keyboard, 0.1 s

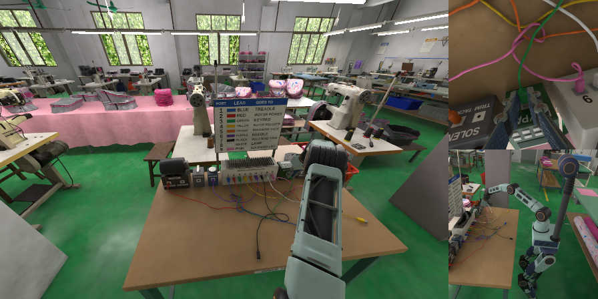R 425 645 718, -5 93 35, -99 -1 -11, 17. Base. Head -6 32. Camera 722, 0 53 85, 100 0 0

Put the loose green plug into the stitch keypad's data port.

> a1 w4 x16
